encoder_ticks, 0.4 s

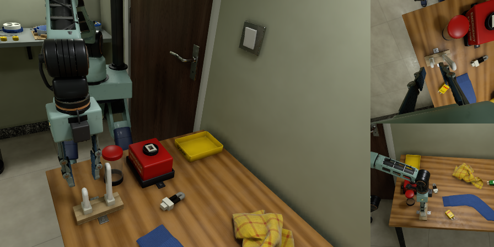R joints 16 47 18 61 -13 74 -10, 651 -71 144, -1 1 -100, -17 99 1, 44. Torso joints 271. Camera 1152 -63 597, -77 37 -53, 37 92 11
2225,2581,2248,2742,1901,2895,1939,44,271

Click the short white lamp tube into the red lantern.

2224,2582,2245,2753,1900,2881,1942,44,271
